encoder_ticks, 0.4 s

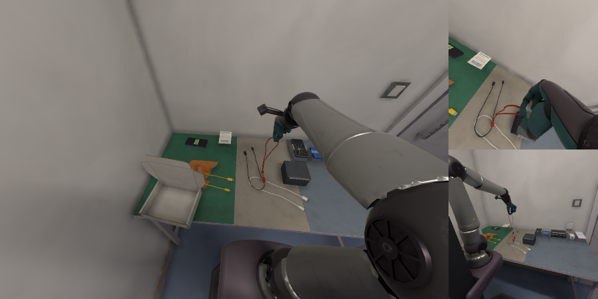R joints 11 -2 8 107 0 40 4, 495 -3 308, -3 4 -100, 99 -11 -4, 0, tips 17 38 107, 19 49 108, 7 45 63, -10 43 56, -22 42 51. Torso joints 663. Base. Camera 21 161 729, 68 7 -73, 10 -100 0
2169,2027,2138,3262,2045,2506,2098,0,17,38,107,19,49,108,7,45,63,-10,43,56,-22,42,51,663,0,0,2048

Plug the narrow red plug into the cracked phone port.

2169,2027,2138,3262,2045,2506,2098,0,22,64,87,25,27,88,7,44,63,-10,42,56,-21,41,51,663,0,0,2048
